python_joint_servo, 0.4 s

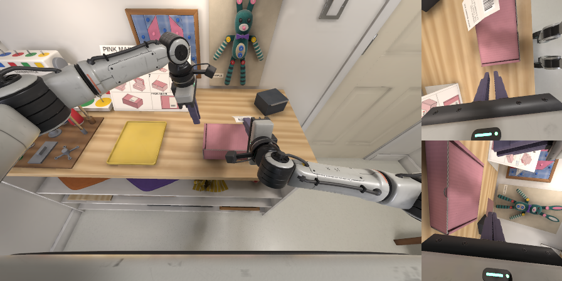R joints 48 41 -80 127 -13 -82 -7, 534 -130 161, 93 2 -38, 38 1 93, 0. L joints 84 16 -83 67 85 -84 -41, 574 54 137, 7 -14 -99, -100 2 -7, 13. Torso joints 389. Base. Head 0 52. Camera 145 0 551, 61 0 -79, 0 -100 0
right.servo_j([0.838, 0.717, -1.391, 2.215, -0.224, -1.439, -0.126])
right.gripper.move(0.000)
left.servo_j([1.461, 0.285, -1.451, 1.176, 1.478, -1.462, -0.712])
left.gripper.move(0.013)
torso.move(0.389)
base.move(0.000, 0.000, 0.000)
head.move(0.000, 0.909)

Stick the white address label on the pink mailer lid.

right.servo_j([0.785, 0.562, -1.477, 2.222, -0.385, -1.652, -0.099])
left.servo_j([1.460, 0.285, -1.451, 1.175, 1.478, -1.461, -0.713])
